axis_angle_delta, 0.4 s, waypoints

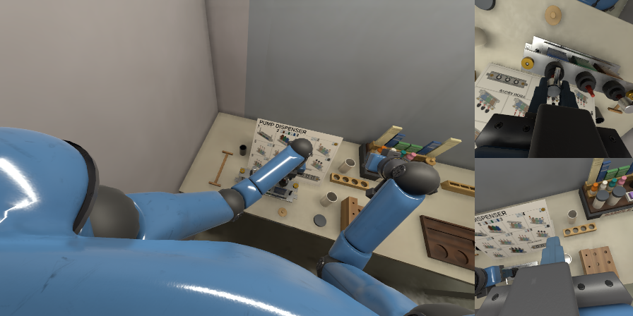R 541 -311 1224, 70 -3 -71, -4 -100 0, 0. L 515 -82 1000, 1 0 -100, -14 99 0, 23. Base. Head 18 58. Camera 95 21 1753, 50 16 -85, 31 -95 0

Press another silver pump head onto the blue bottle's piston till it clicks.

right position: 0.0 0.0 0.0
left position: 0.0 0.0 -0.8; rotation: 0.25 0.97 0.01 0.1; gripper: 1.4
base: 0.0 0.0 0.0
head: -0.1 0.0
